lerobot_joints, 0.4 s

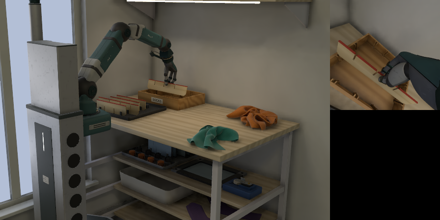R joints -7 39 71 47 8, 707 97 119, -23 5 -97, 97 1 -23, 0, tips 15 38 124, 21 52 126, 4 53 124. Torso joints 488. Base. Camera -1056 -1579 587, 70 67 -25, 70 -72 1
{"j1.pos": -6.9, "j2.pos": 39.1, "j3.pos": 70.6, "j4.pos": 46.7, "j5.pos": 7.6, "grip.pos": 0, "thumb_x.pos": 14.6, "thumb_y.pos": 38.3, "thumb_z.pos": 123.9, "index_x.pos": 21.4, "index_y.pos": 52.4, "index_z.pos": 125.5, "middle_x.pos": 3.6, "middle_y.pos": 53.0, "middle_z.pos": 124.4, "t1.pos": 488.0, "forward.pos": 0.0, "left.pos": 0.0, "turn_left.pos": 0.0}

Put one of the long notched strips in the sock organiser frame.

{"j1.pos": -6.7, "j2.pos": 40.7, "j3.pos": 69.0, "j4.pos": 48.5, "j5.pos": 7.8, "grip.pos": 0, "thumb_x.pos": 16.1, "thumb_y.pos": 48.3, "thumb_z.pos": 120.6, "index_x.pos": 20.1, "index_y.pos": 44.0, "index_z.pos": 122.4, "middle_x.pos": 3.9, "middle_y.pos": 49.1, "middle_z.pos": 122.5, "t1.pos": 488.0, "forward.pos": 0.0, "left.pos": 0.0, "turn_left.pos": 0.0}
